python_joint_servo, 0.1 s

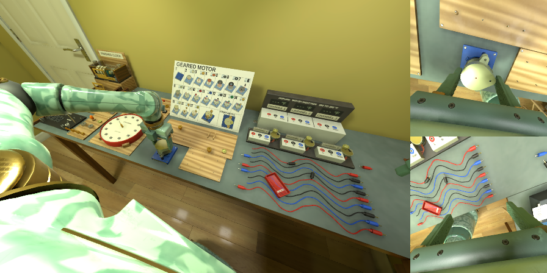R joints 97 57 -76 91 136 -129 80, 519 -355 232, 0 0 -100, 0 -100 0, 110. L joints 94 80 -105 120 105 -88 77, 379 381 67, 0 0 -100, 17 -99 0, 67. Torso joints 304. Base. Camera 148 39 530, 58 33 -74, 49 -87 0
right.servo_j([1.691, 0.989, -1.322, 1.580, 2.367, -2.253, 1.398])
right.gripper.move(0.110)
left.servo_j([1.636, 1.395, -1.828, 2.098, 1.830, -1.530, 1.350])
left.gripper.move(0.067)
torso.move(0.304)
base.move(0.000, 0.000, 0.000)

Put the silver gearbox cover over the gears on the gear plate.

left.servo_j([1.627, 1.390, -1.831, 2.093, 1.819, -1.518, 1.347])
left.gripper.move(0.057)
